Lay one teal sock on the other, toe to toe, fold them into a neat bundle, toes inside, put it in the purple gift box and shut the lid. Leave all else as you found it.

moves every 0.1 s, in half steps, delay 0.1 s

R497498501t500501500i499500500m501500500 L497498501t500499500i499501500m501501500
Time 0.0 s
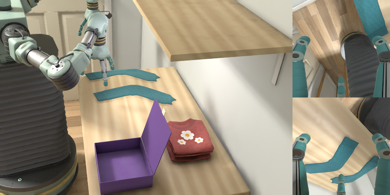C534 R453684563500600500459500591142t500418647i571541647m429541647e429651503 L432683668500600500541500409142t500582647i571459647m429459647e388626723

R502498504500502500500t500509500i492496500m508496500 L498498499500496500500t500491500i492505500m508505500
R509500508500506500500t500512500i490494500m510494500 L499498497500492500500t500488500i490506500m510506500
R524504518500512500500t500511500i491494500m509494500 L502498492498482499500t500489500i490505500m510505500
R540510527500520500500t500508499i491495499m509495499e527500529 L505500487499470497500t500492500i491505500m509505500e507508495
R559514538500528500500t500506500i491495500m509495500 L511502481499456497500t500494500i490505500m510505500e519514483
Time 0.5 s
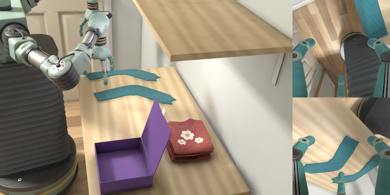C534 R455685564500600500461500592125t500430647i561535647m439535647e430652504 L432683668500600500544500410125t500571647i561465647m439465647e388626723

R575518550500536500500t500505500i491495500m509495500 L514502476499444497500t500495500i490506500m510506500
R589522558502544501500t500506500i490494500m510494500e553502568 L517504471499434497500t500495500i491506500m509506500e519516483
R598526563502548501500t500507500i490494500m510494500 L519504467499428497500t500493500i490506500m510506500e528518472
R603526566502550501500t500508500i490494500m510494500 L520504465499424497500t500492500i490506500m510506500
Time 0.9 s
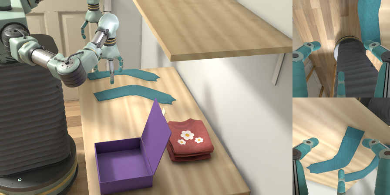C534 R465688571499600500477499597104t500437647i551529647m449529647e436652511 L434684665501600500565499424104t500563647i550471647m450471647e390628720

R605526567500552500500t500508500i490494500m510494500e555506589 L520504465499422497500t500492500i490506500m510506500
R606528568500552500500t500508500i490494500m510494500e552506594 L518504464498422496500t500492500i490506500m510506500
R606528568500552500500t500508500i490494500m510494500e549504600 L518504464498422496500t500492500i489506500m511506500
R606526568502552501500t500508500i489494500m511494500 L518504464498422496500t500491500i490506500m510506500
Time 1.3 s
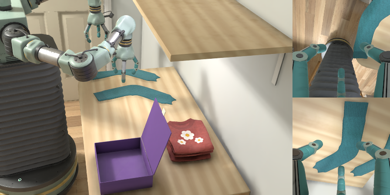C534 R482692580498600501504499600079t500447647i539522647m461522647e444653524 L438685659503600500590498456080t500554647i539478647m461478647e395630716

R605526567503550499500t500511500i489494500m511494500 L520504465499422497500t500489500i495503500m505503500
R605526567503550499500t500512500i495497500m505497500 L520502465499422497500t500488500i496502500m504502500
R600526567501548498500t500512500i496497500m504497500e534500626 L520502465499424497500t500488500
R592524560500546500500t500512500e528494629 L518502469500432496500t500496499i492504498m508504498
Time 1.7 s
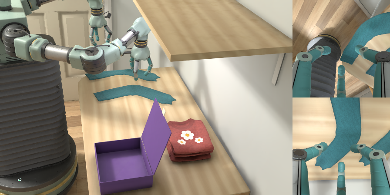C534 R498697590497600503530498595053t500459647i527516647m473516647e451654540 L441686654504600501600496495058t500541647i530483647m470483647e398633711

R580518553500540500500t500504499i492495498m508495498 L513502473499440497500t500487495i481511492m519511492
R564512541501532498500t500513495i480489491m520489491 L510502478499452497500t500498500i501500500m499500500
R545508530501524498500t500505499i495497498m505497498 L505500482499464497500t500499501
R526504519t500501501i506504502m494504502 L503500490499478497500
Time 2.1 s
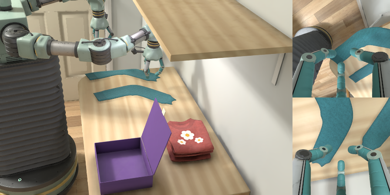C534 R512701599497600504551498586034t500470645i519511645m481511645e455652558 L444686649505600502596495529032t500530644i518490643m482490643e401634706

Li505497501m495497501
L498498499
L497498501500498500500
hold
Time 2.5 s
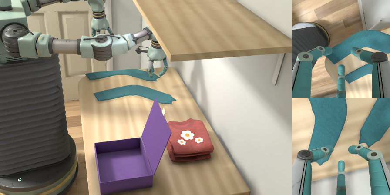C534 R516702601498600504556498583040t500471646i524514646m476514646e456652564 L445687648506600502592494538050t500533647i529484646m471484646e402635704

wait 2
L497496501
hold
R493496500
R491494499
hold
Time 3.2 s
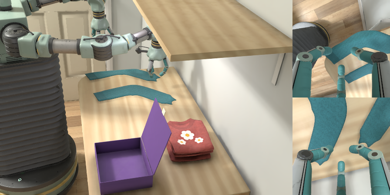C534 R516701601498600504556498583042t500471646i525515647m475515647e456652564 L445686648506600503592494539050t500533647i529484646m471484646e402635704

hold
R495496501
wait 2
B500499501
B498494505
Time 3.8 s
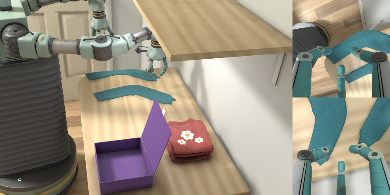C534 R515701601498600504556498583042t500471646i525515647m475515647e456652564 L445686648506600503592494539050t500533647i529484646m471484646e402635704

B496484513
B493472523
B491460532
B489451540
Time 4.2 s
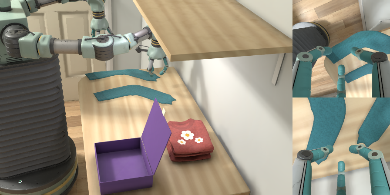C534 R516701603498600504553498584042t500471646i525515647m475515647e458652562 L444686647506600502591494542050t500533647i529484646m471484646e400635701

B488443547
B487437552
B487433555
B487431556
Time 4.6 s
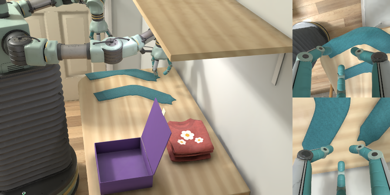C534 R522701603498600504543498590042t500471646i525515647m475515647e468652556 L445686638505600503585494552050t500533647i529484646m471484646e394635687

B487431556
B486433555
B487438551
L495498501 B488444546
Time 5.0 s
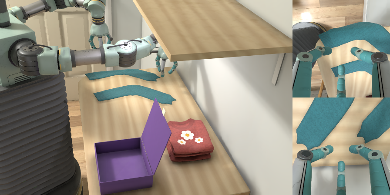C534 R528701605497600503528498596042t500471646i525515647m475515647e483652551 L447686628504600504576494565050t500533647i529484646m471484646e389635668

B490452539
B492462532
B494473523
B496485513
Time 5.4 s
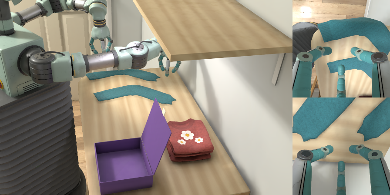C534 R533701608496600503517498599042t500471646i525515647m475515647e493652549 L449687621504600505568494573050t500533647i529484646m471484646e386635655

hold
hold
hold
hold
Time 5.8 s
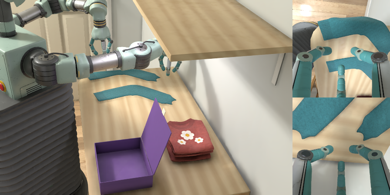C534 R533701609497600503515498599042t500471646i525515647m475515647e495652549 L449687620504600505566494575050t500533647i529484646m471484646e386635652

hold
hold
hold
hold
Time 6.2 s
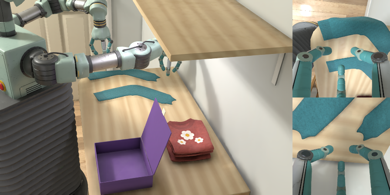C534 R533701608496600503515498599042t500471646i525515647m475515647e495652548 L449687620504600505566494575050t500533647i529484646m471484646e386635652

hold
hold
hold
R491498504500498500500 L492504498500498500500
R484500512500496500500 L483512497500494500500
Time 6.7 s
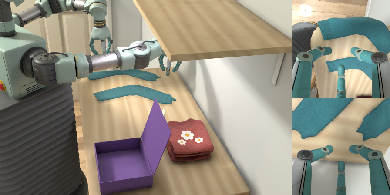C534 R533701609497600503515498599042t500471646i525515647m475515647e495652549 L449687620504600505566494575050t500533647i529484646m471484646e386635652

R472502525500490500500 L471526495500490500500
R462506538500486500500 L460540493500484500500
R452508551500480500500 L449556489500480500500
R445512560500478500500 L440566488500476500500
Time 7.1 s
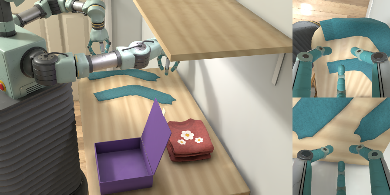C534 R530702611496600503511498599042t500471646i525515647m475515647e494652551 L446690619504600505563494577050t500533647i529484646m471484646e385637654

R445512560500476500500 L440568488500476500500
R448510555500478500500 L444562489500478500500
R457506542501482498500 L455548490500482500500
R467504529501488498500 L466534492500488500500
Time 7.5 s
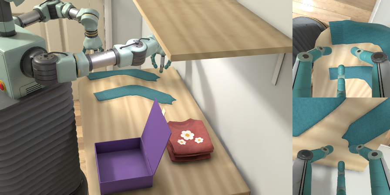C534 R523704621496600502499498600042t500471646i525515647m475515647e491653558 L438700618503600505553494584050t500533647i529484646m471484646e381646658

R479502516 L480518495
L489510496500496500500
hold
hold
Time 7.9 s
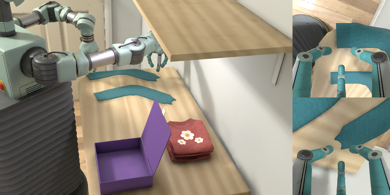C534 R519705625496600502494498600042t500471646i525515647m475515647e489653561 L434705617503600506549494587050t500533647i529484646m471484646e379650659

hold
hold
hold
R497496498
L496494500
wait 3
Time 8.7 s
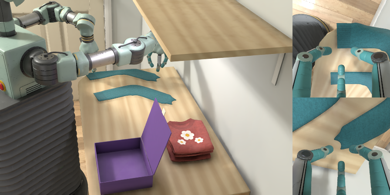C534 R519705625496600502494498600042t500471646i525515647m475515647e489653561 L434705617503600506548494587050t500533647i529484646m471484646e379650659

hold
R497508498 L498508499
R497520498 L498520499
R497542498500498500500 L498542499
R497558498 L498560499
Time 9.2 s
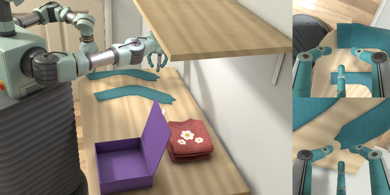C534 R519706625496600502494498600042t500471646i525515647m475515647e489654561 L434706617503600506548494587050t500533647i529484646m471484646e379650659

R496566500 L497568498500502500500
R495564497 L497566498
R497554498 L497554498
R497542498 L496542500
